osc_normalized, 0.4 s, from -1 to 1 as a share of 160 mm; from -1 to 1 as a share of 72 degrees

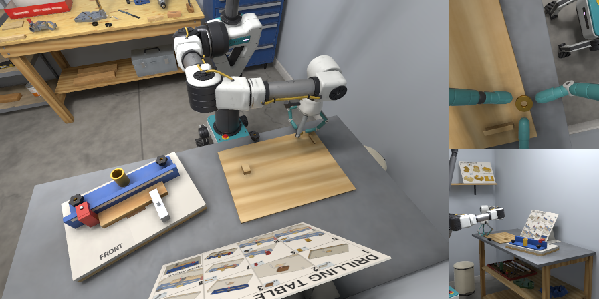R 533 108 -8, 0 0 -100, -64 77 0, 36, tips 0 -24 168, 21 12 167, -21 12 167. Base. Camera 963 -365 654, -57 20 -79, 36 93 -2

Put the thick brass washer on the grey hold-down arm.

[0.002, -0.002, -0.006, 0.000, 0.000, 0.000, 0.59, 0.000, 0.000, 0.000, 0.000, 0.000, 0.000, 0.000, 0.000, 0.000, 0.000, 0.000, 0.000]
